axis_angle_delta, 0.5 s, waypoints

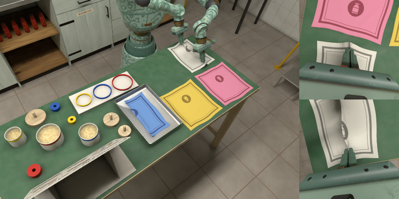R 433 141 878, 40 11 -91, 27 -96 1, 2. L 633 197 878, 41 10 -91, 26 -97 1, 2. Base. Camera 1531 -571 1905, -55 25 -80, 36 93 5

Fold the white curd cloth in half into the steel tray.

right position: 0.1 0.1 5.0; rotation: -0.02 0.07 -1.00 0.5; gripper: 0.0
left position: 0.0 -0.1 5.1; rotation: -0.02 0.07 -1.00 0.5; gripper: 0.1
base: 0.0 0.0 0.0
